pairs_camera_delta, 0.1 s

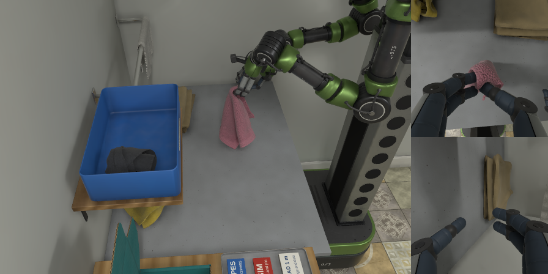R 160 -228 1491, -80 47 38, -60 -57 -56, 40, tips 0 -29 146, 12 28 146, -12 28 147. L 120 -164 1229, -35 66 67, 10 -68 73, 0, tips 0 7 142, 12 -10 145, -12 -9 145. Base. Camera 1001, -3 -73 -68

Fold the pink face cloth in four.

R: position x=+0 y=+0 z=+0 grip=+1 thumb thumb_x=+0 thumb_y=+0 thumb_z=+0 index index_x=+0 index_y=+0 index_z=+0 middle middle_x=+0 middle_y=+0 middle_z=+0 | L: position x=-24 y=-36 z=-47 rotation rx=+0.3 ry=-4.5 rz=+3.3 thumb thumb_x=+0 thumb_y=-15 thumb_z=-8 index index_x=+0 index_y=+15 index_z=-6 middle middle_x=+0 middle_y=+14 middle_z=-6 | base forward=+0 left=+0 turn_left=+0.0
